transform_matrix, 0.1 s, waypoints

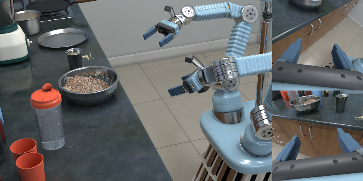R 402 -236 90, 87 42 -26, 45 -89 7, 94. L 459 264 109, 45 -72 -53, -80 -59 13, 77. Camera 937 1619 876, -20 -86 -48, -96 26 -6
right matrix: 0.203 0.448 0.871 0.402 0.180 -0.891 0.416 -0.236 0.962 0.073 -0.262 0.090; gripper: 0.094
left matrix: 0.405 -0.797 0.448 0.459 -0.361 -0.590 -0.723 0.264 0.840 0.131 -0.526 0.109; gripper: 0.077

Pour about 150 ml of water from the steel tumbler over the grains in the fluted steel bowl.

right matrix: 0.098 0.407 0.908 0.479 0.118 -0.911 0.395 -0.233 0.988 0.068 -0.137 0.099
left matrix: 0.467 -0.677 0.569 0.515 -0.283 -0.724 -0.629 0.236 0.838 0.133 -0.530 0.121; gripper: 0.072
